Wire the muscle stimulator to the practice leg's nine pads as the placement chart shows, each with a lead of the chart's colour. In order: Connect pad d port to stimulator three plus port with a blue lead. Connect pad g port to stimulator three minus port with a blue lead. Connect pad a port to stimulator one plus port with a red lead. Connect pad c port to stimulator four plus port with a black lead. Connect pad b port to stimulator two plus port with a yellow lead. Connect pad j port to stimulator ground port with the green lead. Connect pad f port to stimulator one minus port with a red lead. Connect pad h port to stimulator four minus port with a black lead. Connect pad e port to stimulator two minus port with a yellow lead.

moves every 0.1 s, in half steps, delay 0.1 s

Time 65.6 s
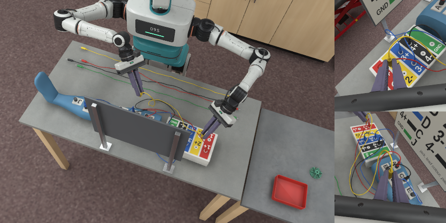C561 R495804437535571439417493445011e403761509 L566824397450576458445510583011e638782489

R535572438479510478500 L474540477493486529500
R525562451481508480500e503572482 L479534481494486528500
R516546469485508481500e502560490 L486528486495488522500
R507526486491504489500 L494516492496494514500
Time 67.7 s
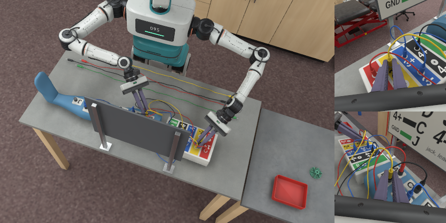C561 R500823427541551424412499452011e403784506 L563838393439558446434500575011e640786493

R499498498 L501496502e501498502
L500496500502500499500e501494502
Le501492502
hold
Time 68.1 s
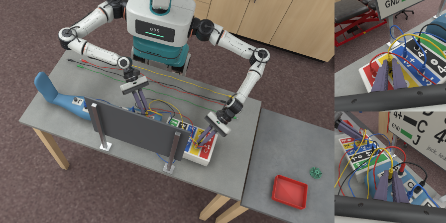C561 R500823427541554426412500452011e403781505 L563838393439560448435500576011e640786493

hold
R498498501500502500510 L501498502500500500510
R498500501500502500509 L501500502500500500508
hold
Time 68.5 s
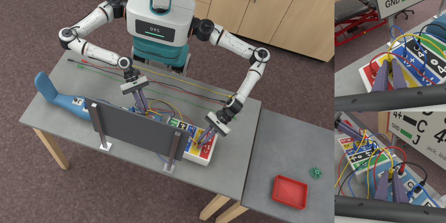C561 R500823427540554426412500452011e404781505 L563838393439560448435500576011e640786493

hold
hold
R500496503 L503496503
R491474518501498502500 L513476513500502497500
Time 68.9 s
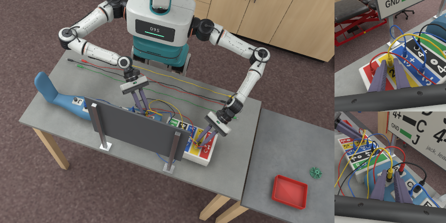C561 R500823428540554426412500453020e403781505 L563838393439560448435500576019e640785493

R481450534505496506500 L524454527501506492500
R471434547513494515500 L528446531505510481500
R465428555519490523500 L527452527506514472500
R459428557522490526500 L527458524506516467500
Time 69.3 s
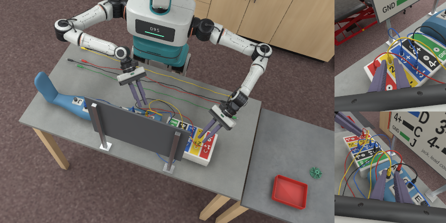C561 R494810437537564432414495448020e399766511 L569827399444569453440506580019e642782496

R454432561524488527500 L526456525506516467500
R447440564524488527500 L529456526507516468500
R438450563524488527500 L529458526507516468500
R430464563524488527500 L529458523507516468500
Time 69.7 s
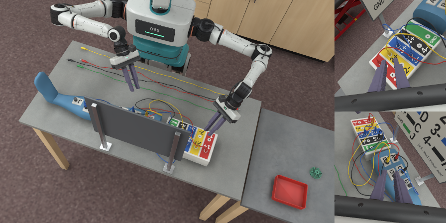C561 R482796450528580447421488440020e397754519 L575818405458583463453516587019e640780493

R419478559524488527500e486474537 L529460523506516467500
R412494554523488528500 L532462523508516465500
R410508548523490528500 L535462523508516465500
R408520542526490528500 L537464524507516468500
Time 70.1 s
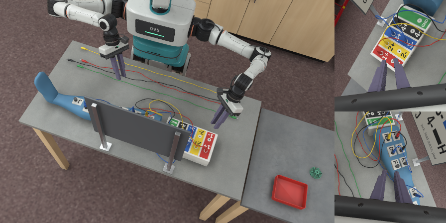C561 R464794462515592463429484431020e393751527 L582809410476593471469521593019e637778486

R407528538526490528500 L541468521507516468500
R407536535523488528500 L546474519507516468500
R407540532523488528500 L548484518506516467500
R408542529523490528500e493508511 L550500511506516467500
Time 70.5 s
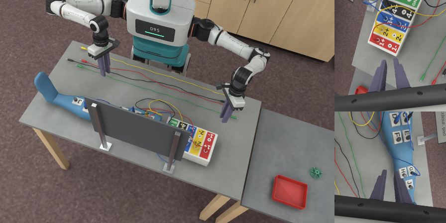C561 R444801470498598481439484422020e390754531 L592803414496597477486522596019e634775483

R411544527523490528500e494508508 L549518504509516467500
R411546524523490528500e493516504 L545534495507516468500
R411550524523490528500e495510504 L535542489506516467500
R412550523523490528500e498500507 L527548486506516467500
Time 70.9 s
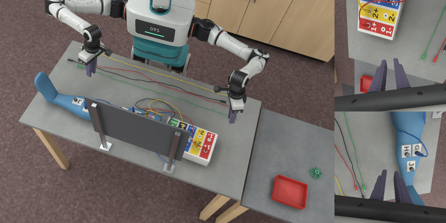C561 R427810475482598495447486416020e389756532 L601808414514597481501519598019e633775481

R414548521523490528500e501490507 L523550484506516467500e490504485
R414550521523488528500e501490504 L519552485505516468500
R416552520522488526500 L514552486505516468500
R420554519522490526500 L513550487507516468500
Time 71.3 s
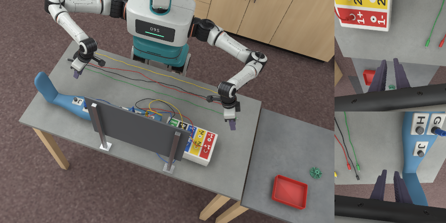C561 R406823481460591511458492409020e388756534 L606821410539590482519512598019e629777477

R424556518522490526500 L508542488507516468500
R443548513519490526500 L508536491506516469500
R465536508515490521500 L506532495504514473500
R484518503509494511500 L503518497502508483500
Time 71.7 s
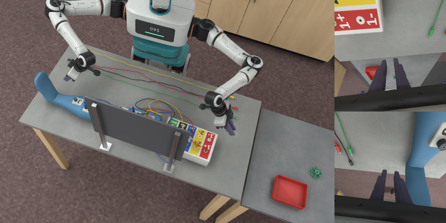C561 R393833484443580520466499406020e389760529 L608829408556580480531501595019e625779473

L500506500
R500500500
hold
hold
hold
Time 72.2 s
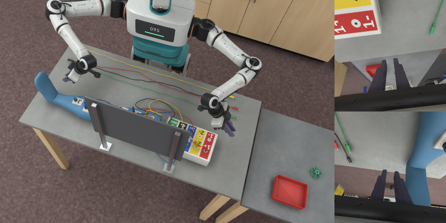C561 R392834484442579520467500406020e389760529 L608830408558579480533500595019e624780472

B496500500
B485500500
B470500500
B457500500
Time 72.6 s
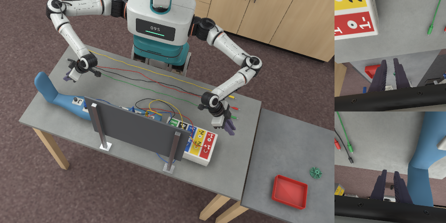C561 R394834489442579521466500406020e391760535 L610830414558579480532500595019e626780478

B448500500
B444500500
B446500500
B453500500
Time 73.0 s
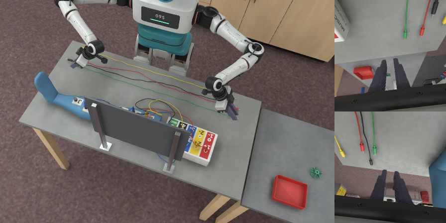C561 R401834513442579520467500406020e397760557 L616830437558579480532500595019e633780501

B464500500
B478500500
R499502498501500502500
hold
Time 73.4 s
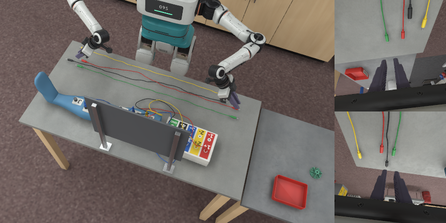C561 R404833524442579520467499406020e400760568 L619829448558579480533501595019e636780512

hold
hold
hold
hold
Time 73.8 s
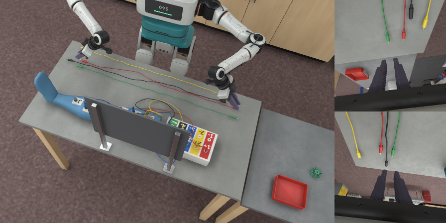C561 R403834523442579520467500406020e400760567 L619830447558579480532500595019e635780511

R494528499 L506520498
R488556502 L510542497
R488574502 L510564497
R490580500 L510576497
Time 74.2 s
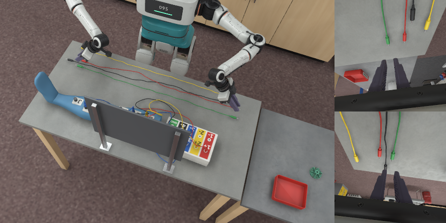C561 R402842523442579521467500406020e400763567 L620836446558579480532500595019e636781511

R494568499 L507576496
R497546500499498498500 L504568499500502500500
R499522498 L502550499
R500508500 L502536499
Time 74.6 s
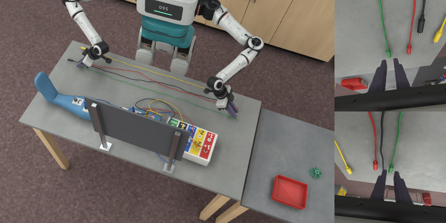C561 R401855523442579520467500406020e400769564 L622852446558579480533500594019e636786511

R500512500 L500530500
R500522500 L498528501
R500518500 L500516500
hold
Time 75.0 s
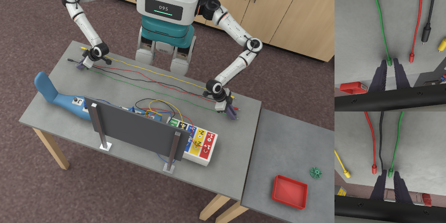C561 R401858523442579520467500406020e400771563 L622858446558579480533500594019e635789511

L500502500
R500502500500500500480 L500502500500500500481
hold
hold
hold
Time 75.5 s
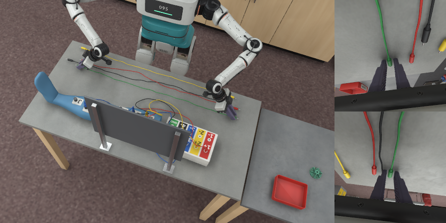C561 R401858523442579520467500406011e400771563 L622858446558579480533500594019e635789511

hold
hold
R500498500499500498500 L497498500501500502500
R511474507491506492500 L483476501502498512500
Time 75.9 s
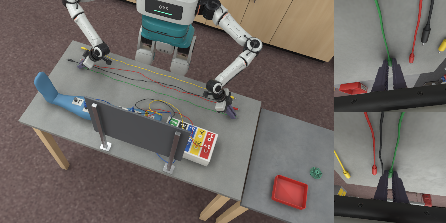C561 R401858523442579520467500406011e400771563 L622858446558579480533500594011e635789511

R521442516483512483500 L467448501501494523500
R527420527478514476500e471468581 L453426502501492530500
R528412531477514478500e473474590 L447418502503492532500
R526406528478516476500e480482586 L442418498503492532500
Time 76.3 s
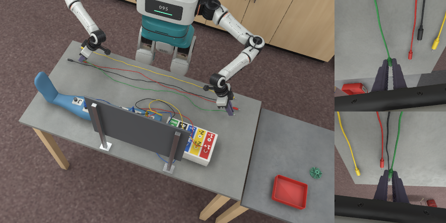C561 R406842528456589511458490410011e394766580 L612843446541589483528505596011e636784512

R523402522478516476500 L441420497503490532500
R522400508478516476500 L438420497503490532500
R518402493479516478500 L437420495503492532500
R513408469478516476500 L433422490504492533500
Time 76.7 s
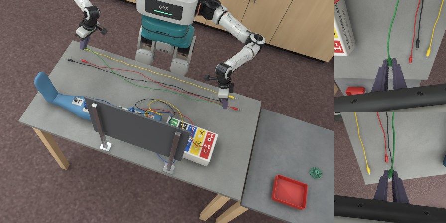C561 R411823530471596500447484417011e391764593 L601828446522597487520509598011e635780510

R508420444477516478500 L430426487504492533500
R502438423477516478500 L428430484501492533500
R497456412475514476500e506482482 L426434483501490533500
R495474406475514476500 L421442479502490534500
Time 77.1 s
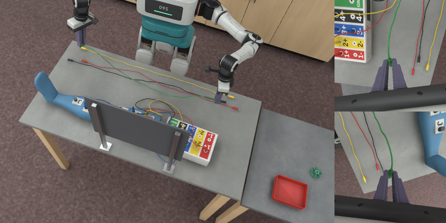C561 R412806514490598484433482428011e392760593 L583810443496599490510510599011e627774504

R491486404474516477500 L416454473501492533500
R493498403474516477500 L415472466501492533500
R491506404474516477500 L414488462501492533500
R492514405474516477500 L419512461502492534500
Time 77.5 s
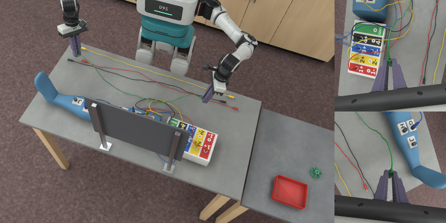C561 R410805494504594467422482440011e393761587 L564803436472595491502510600011e618773499

R492520405474516477500 L421532461502490534500
R495528409472514479500e500516482 L427546461499490534500
R496534410472514479500 L434556464499492534500
R497540414474516477500 L438564468501492533500
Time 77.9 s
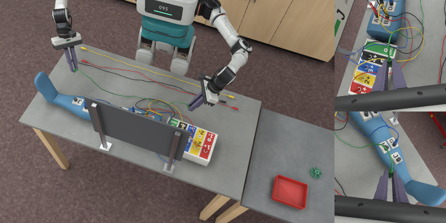C561 R409810473514585449413486453011e393765582 L548812428449585490493507599011e614781497

R500546418475516476500 L440570471501490533500e501556504
R502552423474516477500 L443570477502490534500e505556509
R505552431474516477500 L449566482502492534500
R507546448475514479500 L459554487500492531500
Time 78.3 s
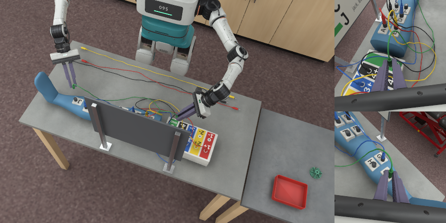C561 R409819458520573434407494464011e394770578 L537825423432573488486503599011e614790498

R505538465479512481500 L470538491500492526500
R503522485488508489500 L486520496500496516500
R502508496
L500500500500500500500
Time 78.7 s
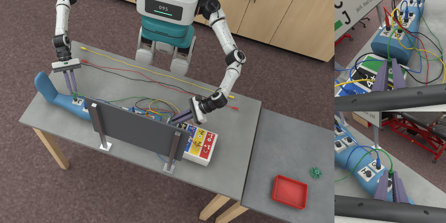C561 R410825452523562425404500471011e393777577 L531832421422561485481500598011e614800500

hold
hold
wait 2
R502500499
hold
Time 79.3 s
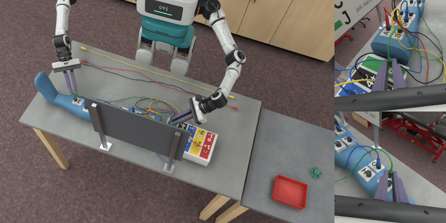C561 R410825452523562425404500471011e393777577 L531832421422561485481500598011e614800500

hold
hold
R497502505497500500500 L507504499499500506500
R494502508 L514508499498500510500
R494504508496500498500 L513506500496500508500
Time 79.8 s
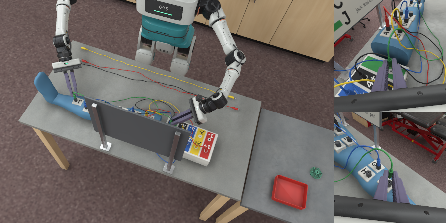C561 R409826452522561424404500471011e393778579 L532833421421559485481500598011e615801501

R497506505 L506502501
R498514504 L500508500
R498520501 L500518500
R498532501 L500532500502500499500
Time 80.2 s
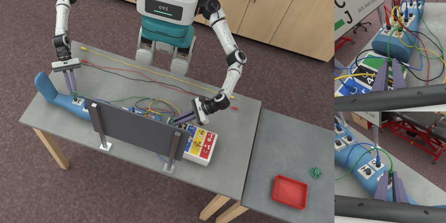C561 R409828453523560423404500471011e392779580 L533834421419557485482501598011e616803501

R498540501503500500500 L502540499
R498548501 L500544500502500496500
R500540500 L500538500
R500522500 L500522500503500495500
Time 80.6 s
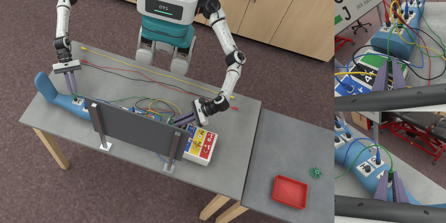C561 R409831453523558422404500471011e393781580 L533838421419556484481501598011e615804502

R500500500504500502500 L500502500503500497500
R500498500 L500498500
hold
R500498500
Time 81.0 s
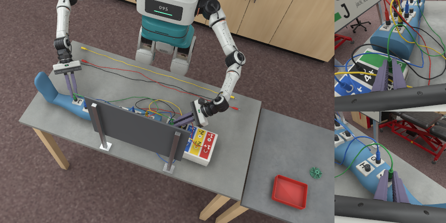C561 R409832453523560423404500472011e392780580 L533838421419557485481500598011e615804502

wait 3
R500496500
L500496500
hold
hold
R500494500499500498510 L500496500500500500510
R500494500499500498508 L500496500498500501509
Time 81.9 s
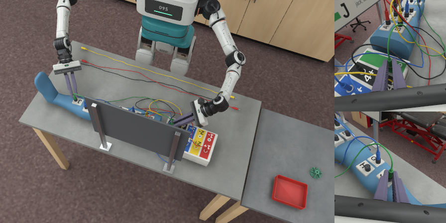C561 R409832453523560424404500472011e393780579 L533838421420558485481500598011e615804501

hold
hold
hold
hold
